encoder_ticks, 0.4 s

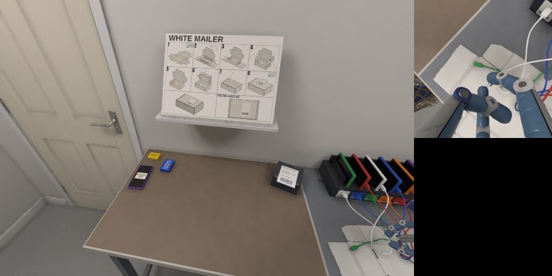R joints 87 42 40 88 4 66 22, 393 -351 124, 32 39 -86, 27 -91 -32, 24, tips 0 29 102, 14 8 146, -13 8 146. Torso joints 530. Base. Camera 25 166 719, 79 13 -60, 17 -99 0
3040,2529,2506,3048,2093,2793,2302,24,0,29,102,14,8,146,-13,8,146,530,0,0,2048

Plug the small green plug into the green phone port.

2874,2720,2445,2787,1921,3087,2322,24,0,29,102,13,8,146,-13,8,146,529,0,0,2048
